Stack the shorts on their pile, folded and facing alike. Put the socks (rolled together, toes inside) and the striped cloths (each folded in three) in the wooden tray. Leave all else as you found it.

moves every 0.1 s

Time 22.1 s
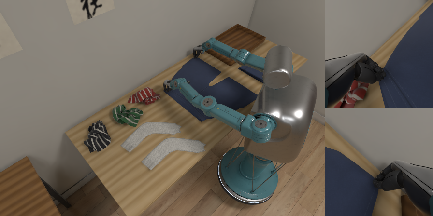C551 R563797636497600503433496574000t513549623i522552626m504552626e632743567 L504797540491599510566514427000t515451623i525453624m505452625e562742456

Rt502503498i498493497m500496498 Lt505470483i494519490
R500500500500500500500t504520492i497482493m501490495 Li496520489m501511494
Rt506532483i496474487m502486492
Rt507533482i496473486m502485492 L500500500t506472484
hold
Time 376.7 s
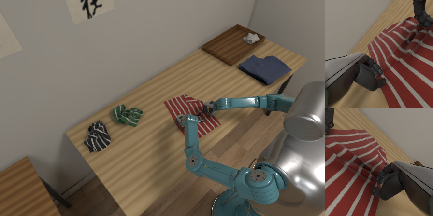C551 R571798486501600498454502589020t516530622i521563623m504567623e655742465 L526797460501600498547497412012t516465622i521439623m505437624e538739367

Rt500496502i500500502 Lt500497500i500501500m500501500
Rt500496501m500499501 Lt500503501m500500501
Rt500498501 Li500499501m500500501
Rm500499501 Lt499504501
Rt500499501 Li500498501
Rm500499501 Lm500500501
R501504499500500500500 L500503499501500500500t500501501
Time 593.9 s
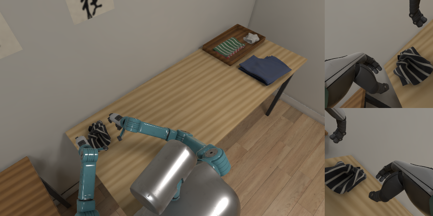C551 R426764440476594523430467563045t515517625i521577626m504577626e523755411 L388767407480595522560530426044t515483625i521424626m504424626e416755310

R504511511495492494500 L493525525490510492500i500501500m500501500
R504512511495492494500i500499500m500499500 L493525525491510492500
R503512510495493494500 L493523524491509493500t500499500i500502500m500502500
R503511509495494494500 L494521523492509494500
R501510507496494495500 L497522516495506495500
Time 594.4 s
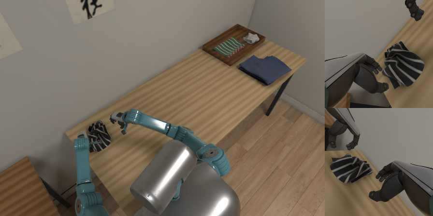C551 R428770445484598511419481555043t515518625i521576626m504576625e523751414 L385780419495600507549508413041t515481625i521426626m504425626e419742325

R499510505497494496500 L499524507498503498500
R498511503497494496500 L500526501
R497511502497494496500 L500526500e504501503
R498509502498496497500 L500523500e503499502
R499505501499498499500 L500515500e502499502
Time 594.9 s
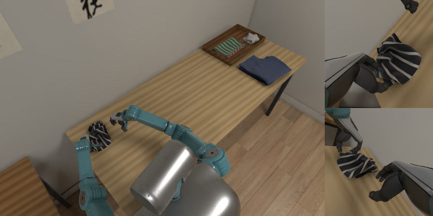C551 R428775446491599505412490547043t515518625i521576626m504575625e521748414 L385793420497600505547506412040t515481625i521426626m504426626e423739329

L500511500e501501501
L500510500501500500500e501500501
L500508500e501500501
L500505500e501499501
Li500499500e500499501
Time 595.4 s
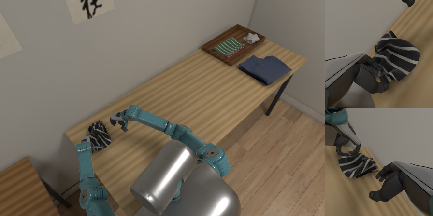C551 R428776446491599505412490546043t515518625i521576626m504575625e521749414 L385797420497600506547507412040t515481625i521426626m504426626e423739330

L499504500
L499505499
hold
hold
Lt500499500
Lt500498500
R500500501 Li499500500
R500501501 Li499500499
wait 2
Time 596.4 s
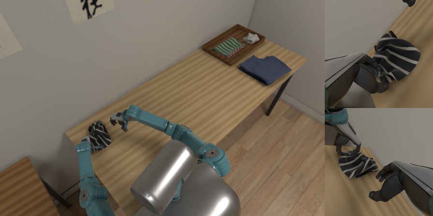C551 R428776446491599505412489547043t515518625i521576626m504575625e521749414 L385797421497600506547506412041t515481624i520426625m504426626e423738330

hold
L500503498506499504500
L501501496512499507500i501500501
R499500500 L502501494516500508500e482533461
L502501495516500508500t500498500
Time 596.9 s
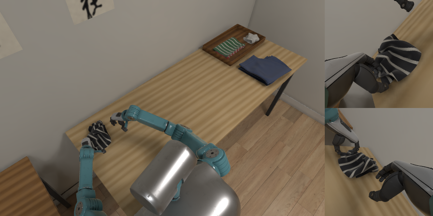C551 R428776446491599505412490547043t515518625i521576626m504575625e521749414 L385796420490598519546522414040t516481624i521425625m504426626e418748319

L502501495516500509500
L502501495516500509500t500498500i500502500m500502500
L501502496512500506500t500496499i500504499m500502499
L501503497507500503500t500499500i500503500m500503500
L500503498t500498500i500502500m500501500
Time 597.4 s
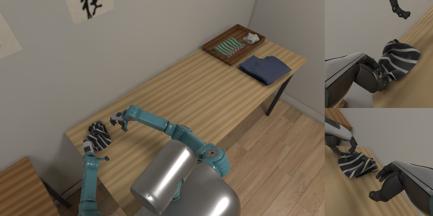C551 R428776447491599505412490547043t515518625i521576626m504575625e521749414 L386795419479589540542546422032t515476624i521429625m504428625e418758308

L500502498502500501500t500494499i500504499m500503499
L501502498502500501500t501488498i499509498m500505499
L501502498502500501500t501487497i499510498m500506499
L500501500497500499500t501488497i500508498m500505499
L499502501491500496500t500494499i500504500m500504500
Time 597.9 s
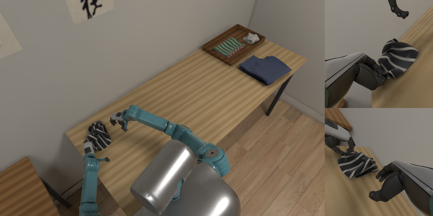C551 R428776446491599505412490547043t515518625i521576626m504575625e521749414 L386796418479590539542544421009t516461621i521440623m504435624e418759307

L499501502488500494500t499512503i501494502m500498501
L499502502487500493500t499513504
L499502502487500493500m500498501
L499503502487500493500i500499501
L498504502487500493500t499506501
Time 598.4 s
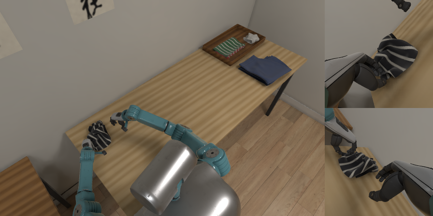C551 R428776447491599505412490547043t515518625i521576626m504575625e521748414 L386797418491598518546520414020t516468623i521433626m504433625e417749317

L499505502488500494500t499507501
L500504501492500496500t499508502
Lt499509502
Lt499509502
Lt500509502
hold
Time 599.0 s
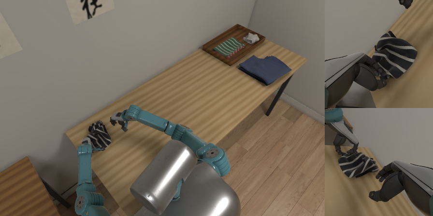C551 R428776447491599505412490547043t515518625i521576626m504575625e521749414 L386797419496600508547509412023t515471624i521434626m504433625e419743324

L499503498502500502500
L500501497507500504500t500508501
L500499497512499506500
L500498497514499508500
L500497498515500508500t499504500
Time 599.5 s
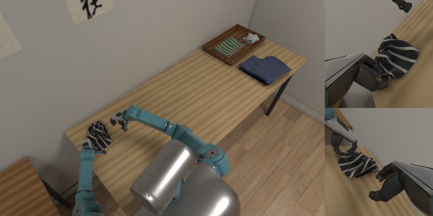C551 R428776446491599505412490547043t515518625i521576626m504575625e521749414 L386796418488597522546525415028t516476625i521434626m504433625e416750316

L500496498515500508500e496519477
L499496499513500507500t499500500e499515483
L498498502509501504500t499497500
L496499505506501502500t500495499
L495500506504500502500t500495499
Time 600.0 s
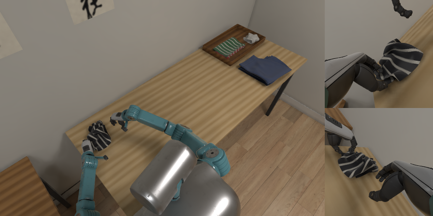C551 R428776447491599505412490547043t515518625i521576626m504575625e521749414 L385794419479590539542544421028t515476625i521434626m504433625e416756309

L496501505503500502500
L498502502
L499504500
L500504500
L501504499499500499500
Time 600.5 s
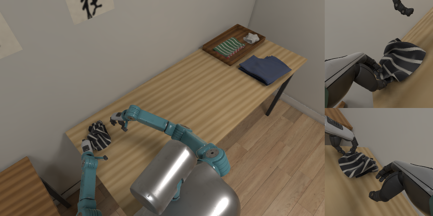C551 R428776447491599505412490547043t515518625i521576626m504575625e521749414 L383795421478588542541547422024t515473624i521434626m504433625e417756310

L503503495498500499500
L504502491497500499500t501502501i500499500
L505502490497500499500t501503501
L505502490498500499500t501505501
L505502490498500498500
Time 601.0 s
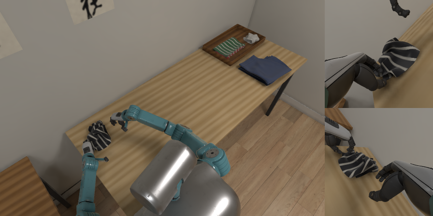C551 R428776447491599505412490547043t515518625i521576626m504575625e521749414 L386795417479590538542543420022t515470624i521433626m504433625e416757307

L504502490497500498500t500507501m500499500
L505502490497500499500
L505502490497500499500t499509501i500498500m500498500
L504502491496500498500t499509501
L503503493495500497500t499511501i500497500m500497500
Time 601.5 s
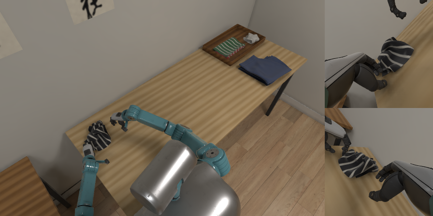C551 R428776447491599505412490547043t515518625i521576626m504575625e521749414 L388795412482592534543538418026t515473624i521432626m504432625e414758303

L502503494494500497500t500511501
L503503493494500497500t500512501i500497500m500497500
L503503493495500498500t500512501
L503503493495500498500t499513501i500497500m500497500
L503504493495500497500m500498500
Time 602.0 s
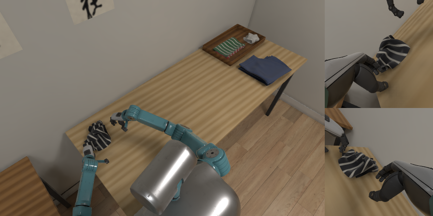C551 R428776447491599505412490547043t515518625i521576626m504575625e521749414 L390795408486596526545529416036t516479624i521428626m504428625e412756302

L502504494495500498500t499511500
L501504496497500499500
hold
Lt499507501
Lt499505501
L499504499499500500500
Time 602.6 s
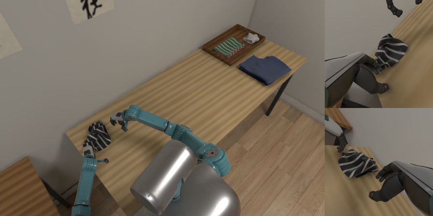C551 R428776447491599505412490547043t515518625i521576626m504575625e521749414 L391795407489597522546525415041t515483625i521427626m504427625e411755302

L496502504494500497500t499504500
L491500509489500494500t499504500
L488497512486500493500t499502500
L490494512486500493500t500497500
L495495509489500495500t500495500
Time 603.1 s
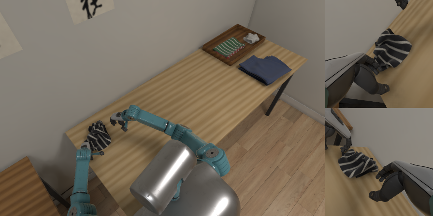C551 R428776447491599505412490547043t515518625i521576626m504575625e521749414 L387795410498600503547503412044t515485625i521427626m504427625e413745316

L498500504494500497500t500494500
L498504502496500498500
L498505501496500498500
L500504502496500498500
L500505501497500498500
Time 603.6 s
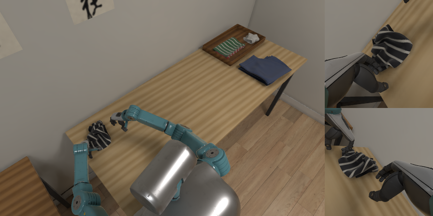C551 R428776447491599505412490547043t515518625i521576626m504575625e521749414 L386796411503600494547493412039t515480625i521427626m504427625e417740324

L501503498498500499500
L503503493
L504503490
L505503489
L505503489
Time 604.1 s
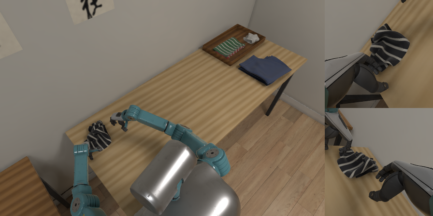C551 R428776447491599505412490547043t515518625i521576626m504575625e521749414 L388796408504600492547491412039t515480625i521426626m504427625e415742321

L505503489i500501500
L505503489i500501499e491505486
L506503488
L506503488
L506502488
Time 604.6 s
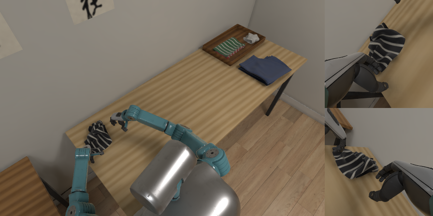C551 R428776447491599505412490547043t515518625i521576626m504575625e521749414 L391797404504600492547491412038t515480625i521427625m504427625e411745314

L506502487
L506502486
L507502487i499500501
L507502487
L505502491
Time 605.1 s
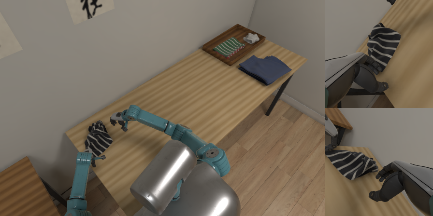C551 R428776447491599505412490547043t515518625i521576626m504575625e521749414 L394797397504600492547491412038t515480625i521426625m504427625e409748307

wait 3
Li501500500
hold
L500502499500500500500
L500500500504500502500
L499497501509501505500
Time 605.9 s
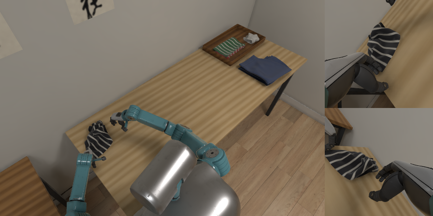C551 R428776447491599505412490547043t515518625i521576626m504575625e521749414 L395797396503600494547493412038t515480625i521427626m504427625e408749305

L499494501512501507500
L499493502513501506500
L500495510511503505500
L499499519508505504500
L500501524506506503500
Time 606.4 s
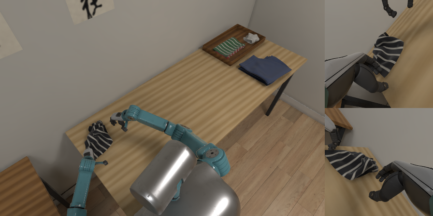C551 R428776446491599505412490547043t515518625i521576626m504575625e521749414 L394794400494599513543514411038t515480625i521427626m504427625e408753300

L499501523505505502500
L499502515502504501500
L500504507497502499500
L500506502494500498500
L500506501493500497500
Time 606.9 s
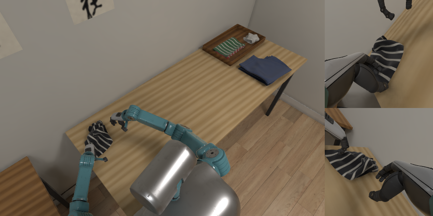C551 R428776447491599505412490547043t515518625i521576626m504575625e521749414 L393796408494599514537515408038t515480625i521427626m504427625e410751307

L499506500493500497500
L499505501494500497500t500498500i500502500m500502500
L499505501t500495499i500503499
L499504501t501491498i500506499m500503499
L499504502t501484496i500509498m500504498
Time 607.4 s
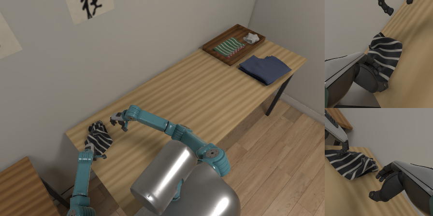C551 R428776446491599505412489547043t515518625i521576626m504575625e521749414 L393797408498600506538506408033t515477624i521430625m504429625e411748311

L499503503501500501500t502480495i499511497m500506498
L499502502i499509498m500505499
L499501502t501491498i500506499m500505500
L499500502501500501500t500495499i500504500m500504500
L499500502t500496499i500504499m500504499
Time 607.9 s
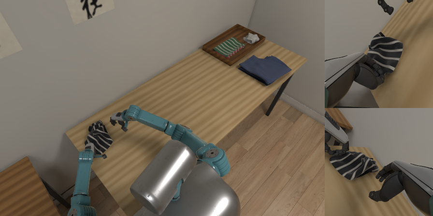C551 R428776447491599505412490547043t515518625i521576626m504575625e521749414 L393798410497600507538507408004t517458620i521442623m504436624e412748312

L499500502501500500500t500495499i500505499m500504499
L499500502501500500500m500503500
Lt500497500
Lt499499501i500503500
Lt499502502i500501501m500500501
Lt499504502
Lt499504501i500500501
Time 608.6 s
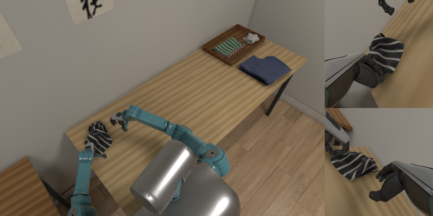C551 R428776447491599505412490547043t515518625i521576626m504575625e521749414 L392798411497600508537509408003t516459622i521443625m504440624e412748312

L500501500t499504501
Lt499504501i500499500
Lt499504502m500500501
Lt499504502i500498500
Lt499505502
L500502501i500500501m500501500
Lt499500500i500501500
L499503501t500494498i500505498m500503499
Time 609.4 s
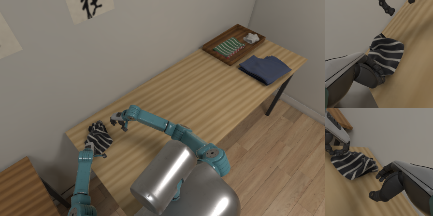C551 R428776447491599505412490547043t515518625i521576626m504575625e521749414 L392797411497600508538509408005t515461623i521442625m504440625e412748313

Lt501490496i500507497m500504498
Lt502487495i499509497m500505498
Lt501488495
hold
Lt502488496i500509497
Lm500502499
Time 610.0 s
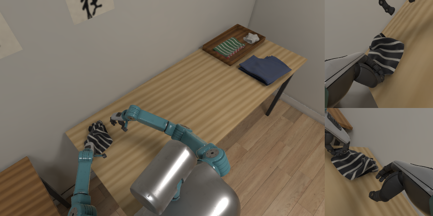C551 R428776447491599505412490547043t515518625i521576626m504575625e521749414 L392798411497600508538509408000t515457622i521444624m504445623e413748313

hold
L500500500501500500500t502487495i499510496m500503499
L500497498501499500500
L500493497502498501500i499511496
L499491496502498501500
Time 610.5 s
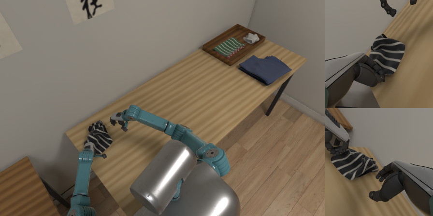C551 R428776447491599505412490547043t515518625i521576626m504575625e521749414 L392796410496599510539511409000t515456622i521443625m504446623e412749311

L499491496502499501500
L499492496502499501500e494498492
L499493497502499501500
hold
hold
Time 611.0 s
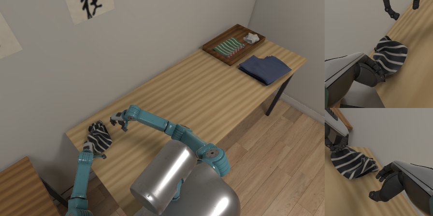C551 R428776447491599505412490547043t515518625i521576626m504575625e521749414 L391792409494599513540514410000t515456622i521443625m504446623e410748308

hold
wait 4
L496499497501500500500
L491498493
L488498491501500501500
L488498491502500501500
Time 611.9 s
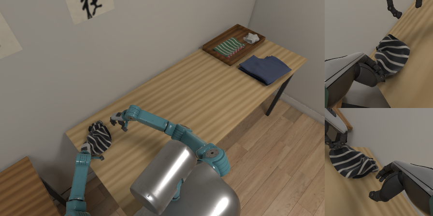C551 R428776447491599505412490547043t515518625i521576626m504575625e521749414 L389792407494599514540515410000t515456622i521443625m504446623e408748305

L488498491
L488497491501500500500
L488498492501500501500
L489499492502500501500
L490500492
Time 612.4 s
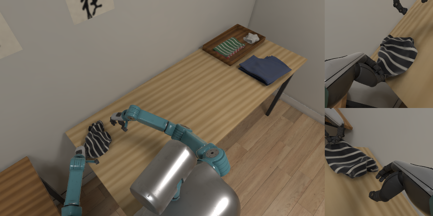C551 R428776447491599505412490547043t515518625i521576626m504575625e521749414 L382791402492598517540518410000t515456622i521443625m504446623e405749300

L490500492501500500500
L490501492501500501500
L491501492502500501500
L494500495
hold
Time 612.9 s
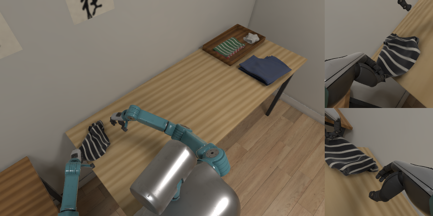C551 R428776447491599505412490547043t515518625i521576626m504575625e521749414 L378791398491598519540521411000t515456622i521443625m504446623e404749296

hold
L500500500
hold
hold
R496503496500493500500i500499500
R492507492500485500500t500503500i500498500m500498500
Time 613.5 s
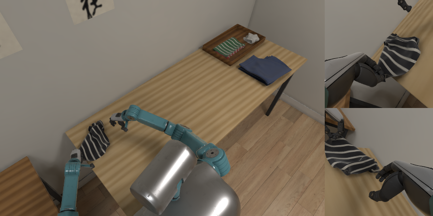C551 R427777445491599504409490540042t515518625i521575626m504575625e521749414 L378791398491598519540521411000t515456622i521443625m504446623e404749296

R490509490500482499500t501505499i500497499
R490509489500482499500t500502500i500498500m500498500
R489508489500482500500t500503500i500497500
R490508489500482500500t500506499i500495499m500497499
R490508489500482500500t500501500i500499500m500499500
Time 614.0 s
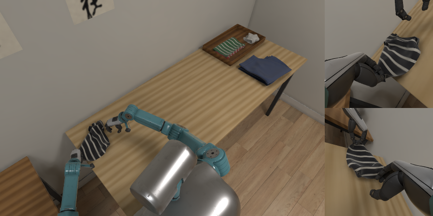C551 R421781439491600501401491508032t515524624i521570625m504572625e516746413 L378791398491598519540521411000t515456622i521443625m504446623e404749296

R490509490500482500500t500505499i500497499m500497499
R490509490500482499500t500499501i500501501m500499501
R490508490500483499500t500502500i500499500m500499500
R493510492500489500500t500498501i500501501
R496512496
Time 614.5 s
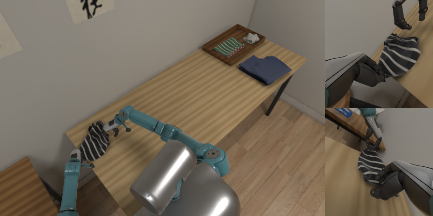C551 R417786435491600498402491482031t515524624i521570625m504571625e507741410 L378791398491598519540521411000t515456622i521443625m504446623e404749296

R497513498
R497513498
R497513497
R497512497
R498509498
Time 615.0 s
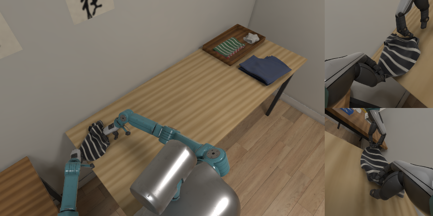C551 R415793433491600499402491482032t515523625i521570626m504571625e505742407 L378791398491598519540521411000t515456622i521443625m504446623e404749296

R499507499500500499500
R499506500
R499506500
R500506500500500499500
R500506499
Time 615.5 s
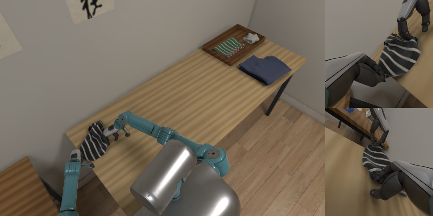C551 R415796433493600498402493482032t515523625i521570626m504571625e503741405 L378791398491598519540521411000t515456622i521443625m504446623e404749296

R499505499
R499505499
R500503500
R500503500500500499500
Rt500501499
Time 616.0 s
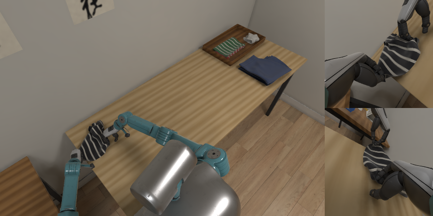C551 R415797433494600499402494482033t515523625i521570626m504571625e501739404 L378791398491598519540521411000t515456622i521443625m504446623e404749296

hold
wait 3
R499502500500500501500t500502500i500498499m500497500
R498502500500500502500i500497499m500499500
R497503500500500502500t500508499i500493499m500498500
R497503499500500502500t501512498i500492499m500498499
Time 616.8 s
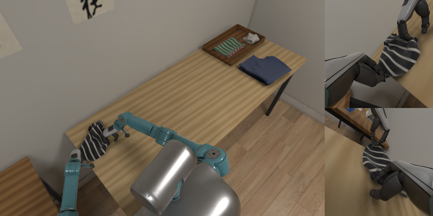C551 R414797433492600499402492482029t515524624i521567625m504569625e500739404 L378791398491598519540521411000t515456622i521443625m504446623e404749296

R497503499500500502500t501517496i499490497m500495498
R498502499500500502500t501512497i499492498m500495499
R498501499499500502500t501509497i500493498m500495499
R498500500t500507498i500495499m500496499
R498500500500500501500t499490504i501506503m500501502
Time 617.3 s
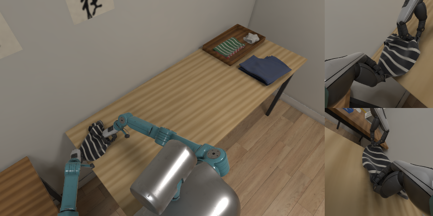C551 R413798432489599498402489482003t516541620i521556622m504562623e500739403 L378791398491598519540521411000t515456622i521443625m504446623e404749296

Rt499492504i500505503m500499502
hold
Rt500501501i500498500m500499500
Rt501509498i500492498m500497499
Rt501509497i500492497
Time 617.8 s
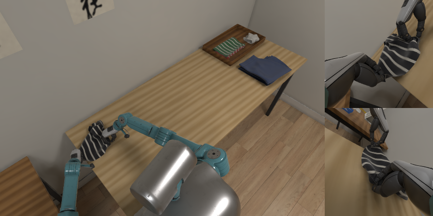C551 R412798432489599498402489482007t516538623i521558625m504561625e500739403 L378791398491598519540521411000t515456622i521443625m504446623e404749296

R499502500t500510497i500493498m500496499
R498501500500500501500t500510496i499493497m500496498
hold
R499501500t501511496i499491497m500497499
R498500499
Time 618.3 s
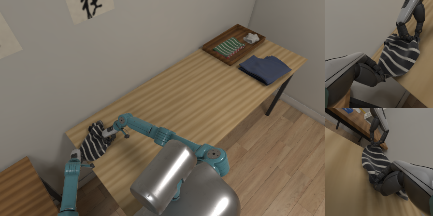C551 R412798432488599498402488482000t515543621i520556624m504557623e499738403 L378791398491598519540521411000t515456622i521443625m504446623e404749296

R498500499
Rt502511495i500490496m500498499
Rt502512495
hold
Ri499490496m500498500
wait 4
Ri499489496
hold
Rm500498499
hold
hold
hold
R500496501 L501496500
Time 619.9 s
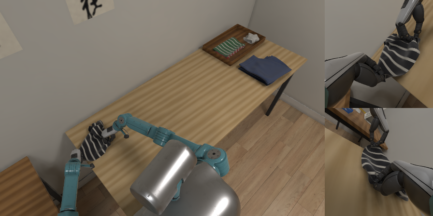C551 R411798432488599498402488482000t515543622i521555625m504555623e498737402 L378791398491598519540521411000t515456622i521443625m504446623e404749296

R501492500499500501500 L501493500501500500500
R501490500 L501491500
R502489500500500501500e513507509 L501490500501500501500
R502482500500502503500 L501484500502500501500
R504476499499504504500 L502478500502500501500
